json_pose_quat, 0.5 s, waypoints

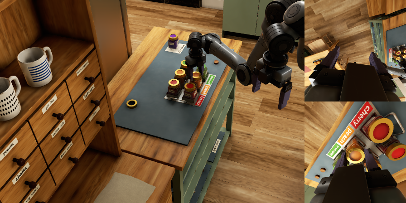R 73 -690 104, 0 0 -100, 99 -13 0, 54. L 316 -54 527, 0 0 -100, 0 -100 0, 94. Base. Camera 1071 486 1333, -39 -63 -67, -81 58 -8
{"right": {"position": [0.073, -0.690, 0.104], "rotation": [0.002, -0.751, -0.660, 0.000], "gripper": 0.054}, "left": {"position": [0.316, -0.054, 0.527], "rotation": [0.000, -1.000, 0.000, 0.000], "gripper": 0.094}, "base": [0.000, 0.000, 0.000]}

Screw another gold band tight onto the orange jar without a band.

{"right": {"position": [0.074, -0.690, 0.102], "rotation": [0.001, -0.990, -0.142, 0.000], "gripper": 0.043}, "left": {"position": [0.316, -0.054, 0.528]}}
